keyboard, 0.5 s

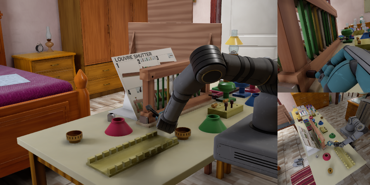R 70 437 1265, -48 47 75, 73 -26 63, 0, tips 17 37 68, 15 38 104, 5 37 62. Base. Camera 479, -1 25 97, 100 3 0

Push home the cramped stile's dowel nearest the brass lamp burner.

> index 0 1 1
